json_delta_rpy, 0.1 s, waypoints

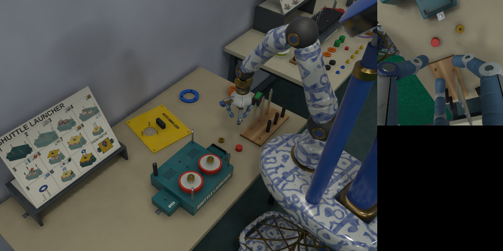R 413 40 944, 1 -1 -100, 76 -65 1, 42, tips 0 -29 147, 25 15 147, -25 15 146. Base. Camera -353 924 2022, 56 -44 -70, -62 -78 0

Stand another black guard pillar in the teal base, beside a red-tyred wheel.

{"arm": {"position": {"x": -18.5, "y": -139.9, "z": -0.3}, "rotation": {"roll": 0.2, "pitch": 0.7, "yaw": -2.9}, "grip": 0.30, "thumb": {"thumb_x": 0.0, "thumb_y": -0.1, "thumb_z": 0.0}, "index": {"index_x": 0.6, "index_y": 0.3, "index_z": 0.1}, "middle": {"middle_x": 0.0, "middle_y": 0.1, "middle_z": -0.1}}, "base": {"forward": 0.0, "left": 0.2, "turn_left": 0.0}}
